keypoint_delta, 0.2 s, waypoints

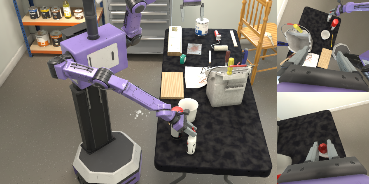R 234 1243 1200, 75 66 -9, -12 0 -99, 29. L 263 843 1673, 3 90 -43, -100 1 -3, 94. Camera 2139, -3 63 78, 100 4 0

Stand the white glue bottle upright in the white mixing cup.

R503455511499501501503500511 L499500501
